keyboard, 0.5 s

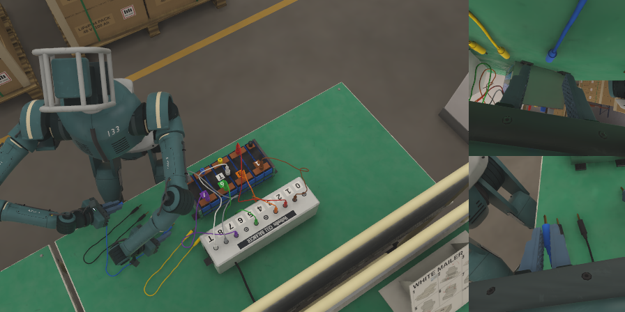R -508 1526 601, 62 58 53, 67 -4 -74, 10. L -337 1575 519, 56 57 59, -73 0 69, 44. Base. Camera 1617, -4 88 47, 100 4 0

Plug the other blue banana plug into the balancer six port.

R> x9 L> d8 f27 w10 x18
